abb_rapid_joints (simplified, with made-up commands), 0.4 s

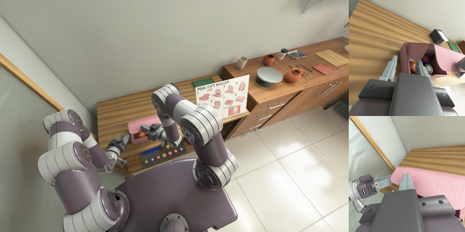R joints -19 39 51 106 -20 -89 7, 431 22 951, 74 62 -28, 58 -79 -21, 0. L joints 13 64 22 122 -31 -87 4, 446 159 883, 82 -35 -45, -22 -92 31, 51. Torso joints 771. Base. Head -20 56. Camera 10 -22 1635, 52 -19 -83, -34 -94 0
T_ROB_R: MoveAbsJ [-19.4,39.0,50.9,106.2,-19.6,-89.3,6.9], v10, fine, tool0;
T_ROB_R: g_MoveTo 0.0;
T_ROB_L: MoveAbsJ [12.9,63.8,22.4,122.1,-31.4,-86.8,4.1], v10, fine, tool0;
T_ROB_L: g_MoveTo 51.5;
Set_torso [771.0];
Set_base [0.0,0.0,0.0];
Set_head [-20.0,56.0];

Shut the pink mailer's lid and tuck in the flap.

T_ROB_R: MoveAbsJ [-19.9,41.6,52.0,104.3,-19.2,-90.8,6.5], v40, fine, tool0;
T_ROB_L: MoveAbsJ [20.6,59.3,4.0,112.8,-75.2,-49.8,41.9], v200, fine, tool0;
T_ROB_L: g_MoveTo 81.5;
Set_base [-0.1,0.0,0.0];
Set_head [-19.9,56.0];
